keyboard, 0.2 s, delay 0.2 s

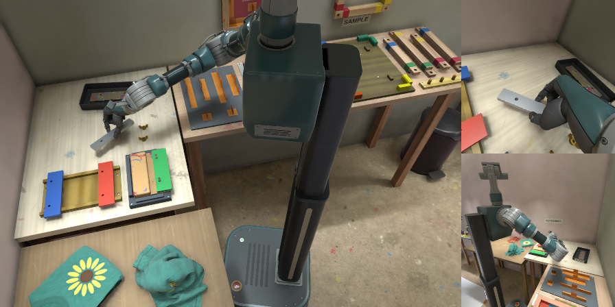R -430 946 885, -25 92 -29, -77 -1 64, 12, tips 15 28 125, 15 65 125, 6 45 63, -10 41 57, -22 41 51. Base. Camera 1005, -1 77 64, 100 1 0

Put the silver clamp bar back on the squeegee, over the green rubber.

> d19 r4 s21 q7 x11 thumb 0 4 -2 index 1 -4 -2 ring 0 1 0
